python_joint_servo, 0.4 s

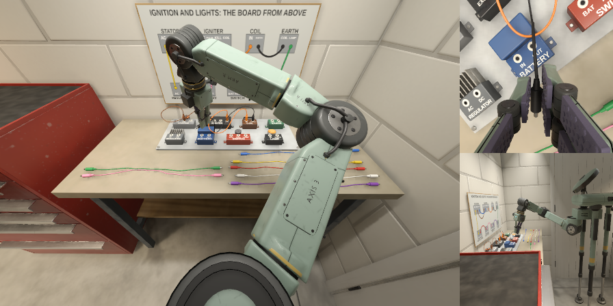R joints 42 110 -68 100 -81 100 103, 734 100 144, 29 0 -96, -62 -76 -19, 11. Torso joints 487. Base. Head 0 43. Camera 239 0 442, 73 0 -68, 0 -100 0
arm.servo_j([0.729, 1.921, -1.182, 1.749, -1.410, 1.737, 1.801])
arm.gripper.move(0.011)
torso.move(0.487)
base.move(0.000, 0.000, 0.000)
head.move(0.001, 0.750)

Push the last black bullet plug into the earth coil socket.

arm.servo_j([0.900, 1.890, -1.123, 1.745, -1.576, 1.629, 1.461])
arm.gripper.move(0.000)
